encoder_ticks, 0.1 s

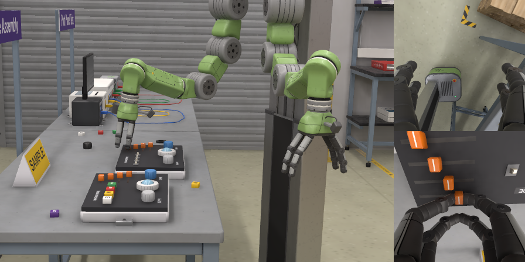R joints -18 6 23 80 129 128 82, 520 -70 57, 14 -4 -99, 36 93 1, 5, tips 18 -11 144, 18 10 144, -18 4 145, -18 -4 144. L joints 73 -9 69 49 127 140 -129, 211 616 127, 1 -1 -100, 100 -5 1, 126, tips 18 74 147, 18 -74 147, -18 -74 147, -18 74 147. Torso joints 810. Base. Camera 1051 1829 518, -38 -90 -20, -92 39 2
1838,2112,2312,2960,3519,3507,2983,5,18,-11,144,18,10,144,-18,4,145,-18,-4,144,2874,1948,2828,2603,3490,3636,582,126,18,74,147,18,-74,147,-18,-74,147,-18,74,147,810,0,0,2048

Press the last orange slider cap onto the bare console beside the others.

1835,2106,2318,2964,3509,3518,2977,0,18,29,114,18,-42,95,-18,-45,92,-18,44,94,2873,1948,2831,2602,3487,3638,580,126,18,74,147,18,-74,147,-18,-74,147,-18,74,147,809,0,0,2048
